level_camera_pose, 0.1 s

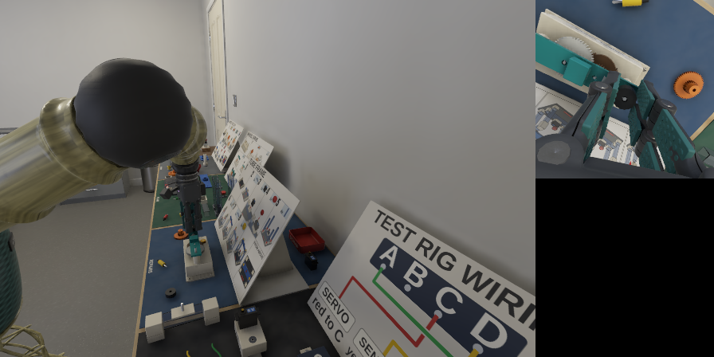R -236 422 743, 1 100 -1, -51 2 86, 22. Camera 520, 0 34 94, 100 -1 0
R441605436501600499449502586022

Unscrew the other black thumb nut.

R440605437500600499416500554013
